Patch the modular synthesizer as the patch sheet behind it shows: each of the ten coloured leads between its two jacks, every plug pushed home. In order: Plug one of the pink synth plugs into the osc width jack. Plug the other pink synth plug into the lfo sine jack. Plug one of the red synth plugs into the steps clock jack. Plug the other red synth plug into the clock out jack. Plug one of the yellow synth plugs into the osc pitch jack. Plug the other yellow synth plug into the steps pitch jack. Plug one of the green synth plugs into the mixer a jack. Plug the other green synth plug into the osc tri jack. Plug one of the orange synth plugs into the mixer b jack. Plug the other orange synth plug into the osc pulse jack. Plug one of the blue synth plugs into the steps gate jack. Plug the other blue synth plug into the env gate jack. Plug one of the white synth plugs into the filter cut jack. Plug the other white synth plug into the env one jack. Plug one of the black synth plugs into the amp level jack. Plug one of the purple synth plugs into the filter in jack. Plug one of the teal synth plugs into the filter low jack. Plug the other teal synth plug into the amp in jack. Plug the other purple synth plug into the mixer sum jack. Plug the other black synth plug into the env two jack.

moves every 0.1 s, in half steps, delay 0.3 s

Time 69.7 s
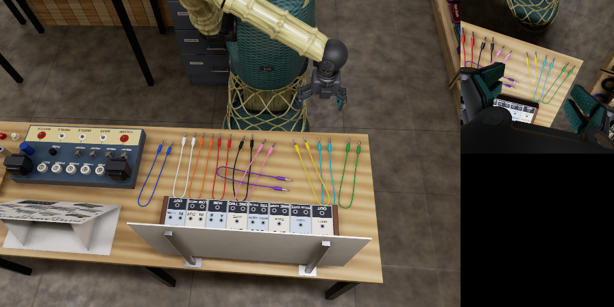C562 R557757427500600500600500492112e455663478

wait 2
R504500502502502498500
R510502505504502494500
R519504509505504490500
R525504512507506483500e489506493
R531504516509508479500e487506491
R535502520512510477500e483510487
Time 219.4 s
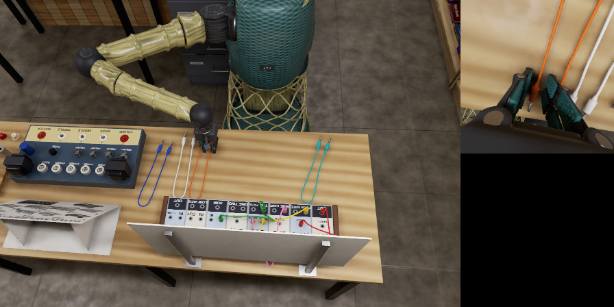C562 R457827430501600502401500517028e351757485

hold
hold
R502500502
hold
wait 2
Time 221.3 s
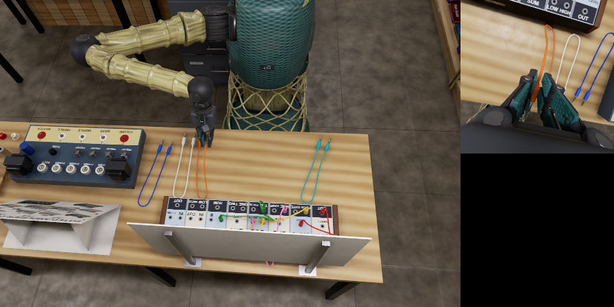C562 R459790414496596473401500514012e354742485

R513498399440492504500e503528482
R509498401440492504500e501538482
R505498401438492504500
R501498402438492502500
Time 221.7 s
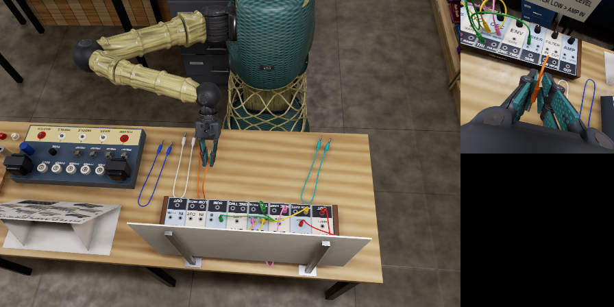C562 R462789392493575435400499509012e356743480

R497498404438492502500
R493502408442492502500
R494510418446492502500
R496528438458494501500
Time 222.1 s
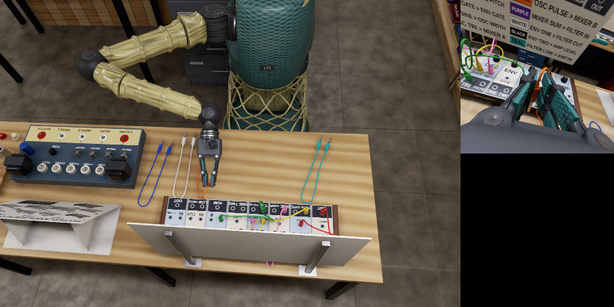C562 R462788370496541409400500504012e357752476

R497544458470496500500
R498550478482498499500
R501550492
R502538498
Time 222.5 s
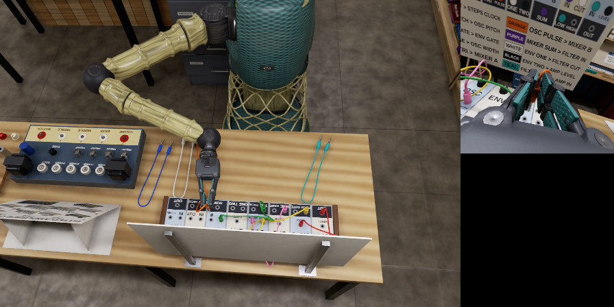C562 R461791354500508400400499500012e359764471

R502520500
R500508502
hold
hold
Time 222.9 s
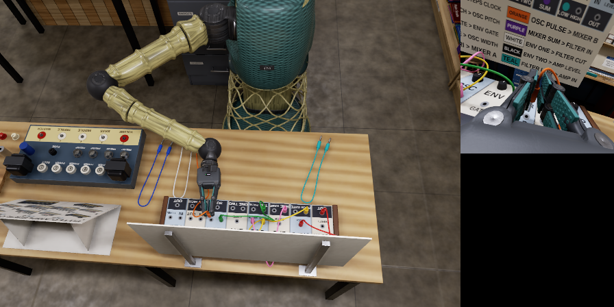C562 R461800352500502400400500500012e360771469

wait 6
R502500500
R502504500
R502508500
R502510500
R500510500
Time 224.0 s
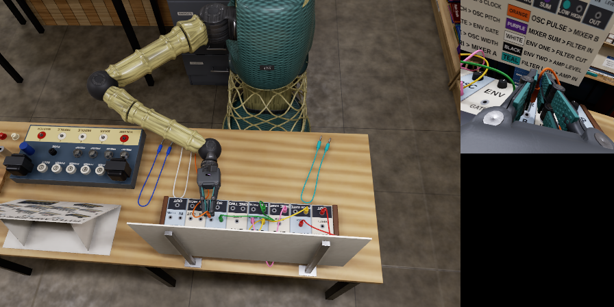C562 R461801353500503400400500500012e360772469

R500510500e498512502
R500510500
R502510500
R502510500
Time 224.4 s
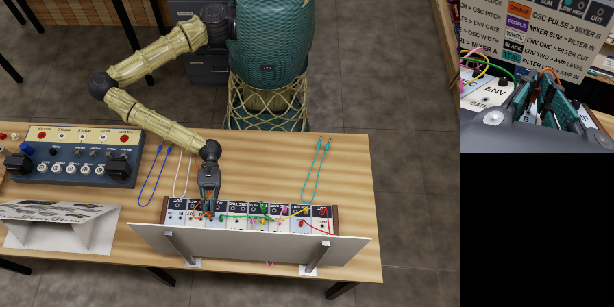C562 R461803353500503400400500500012e360773469

R500510500
R500510500
R500512502
R502514502
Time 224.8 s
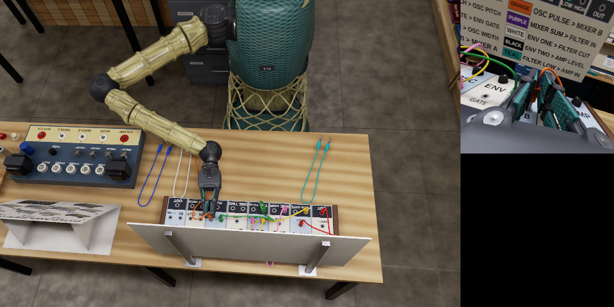C562 R461805352500502400400499500012e360775469

R502516500
R500514500
R500514500
R500518500
